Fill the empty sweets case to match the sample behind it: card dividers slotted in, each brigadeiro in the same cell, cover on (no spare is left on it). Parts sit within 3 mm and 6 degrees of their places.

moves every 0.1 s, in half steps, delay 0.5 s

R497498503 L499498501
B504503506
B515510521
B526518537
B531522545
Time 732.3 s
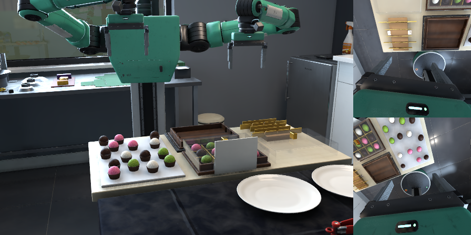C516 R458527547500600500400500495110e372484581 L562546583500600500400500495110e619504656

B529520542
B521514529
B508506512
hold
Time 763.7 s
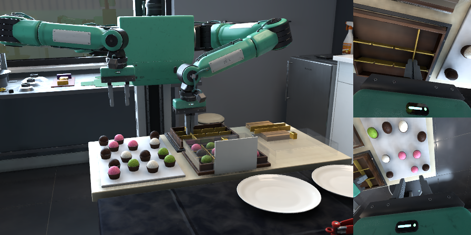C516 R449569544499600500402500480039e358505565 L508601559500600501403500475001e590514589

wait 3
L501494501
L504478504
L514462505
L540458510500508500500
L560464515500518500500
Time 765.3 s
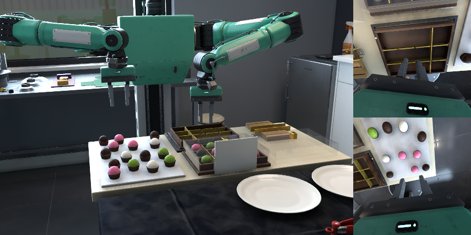C516 R449569544500600500402500480039e358505565 L525592563500600500400500508024e603508600

L601500522500560500500e546504585
L598500522500560500500e537506580
L585500520500560497500
L573500517500558497500
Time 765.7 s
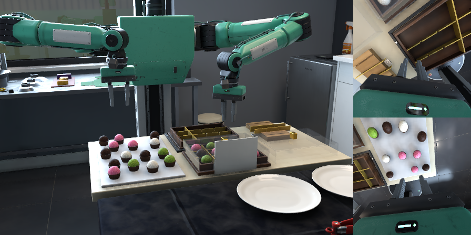C516 R449569544499600500402500480039e358505565 L547592568500600500414500551024e618509617

L563502515500548500500
L557502513500534500500
L544504512499518499500
L530506509
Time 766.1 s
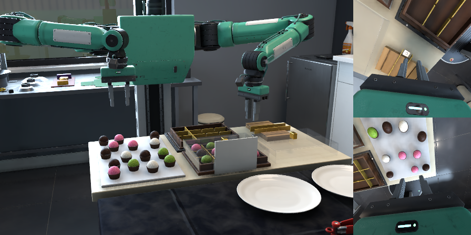C516 R449569544499600500402500480039e358505565 L569592573499600500446499584024e629511637

L514504505
hold
hold
hold
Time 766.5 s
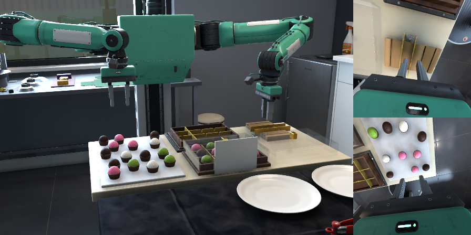C516 R449569544499600500402499480039e358505565 L582593576499600500475500597024e633513650

hold
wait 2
L497496500
hold
L497498500
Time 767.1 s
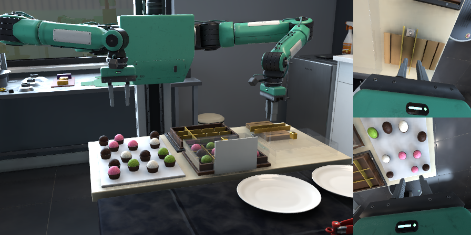C516 R449569544499600500402499480039e358505565 L585594577500600500476500597024e633514653

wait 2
L499500501
L499512501
L499526501
L499530501
L499524501501500499500
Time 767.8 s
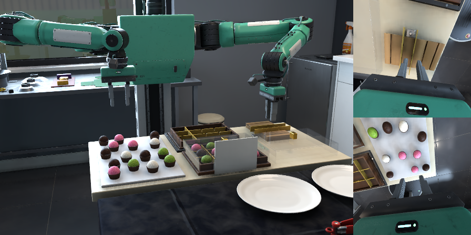C516 R449569544499600500402499480039e358505565 L585594576500600500476500597024e633514653

L499514501
L499506501500500500476
Le498494496
hold
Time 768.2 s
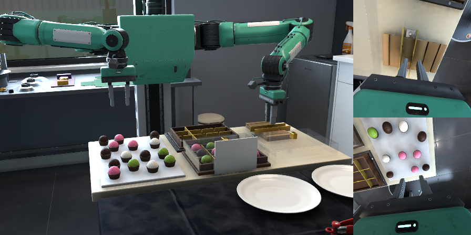C516 R449569544499600500402499480039e358505565 L585598576499600500476500597024e633515652

L499498501
hold
hold
hold
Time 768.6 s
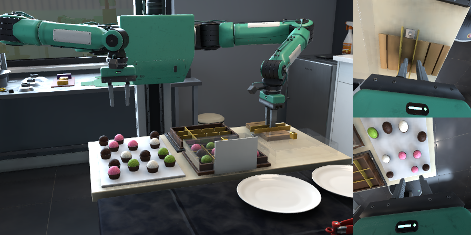C516 R449569544499600500402499480039e358505565 L585601576500600500476499597012e633516650

hold
L499496501
L493482502
L484466499500498500500
L464462494500490500500
L445468489500480500500
L442480489501464499500
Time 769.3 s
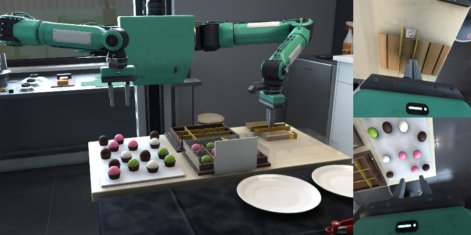C516 R449569544499600500402499480039e358505565 L585601576500600500476500597001e633515650

L447488491501448499500e482486450
L439492492503442500500e477486443
L425494489503440500500e470490430
L416496487501440499500e463490423
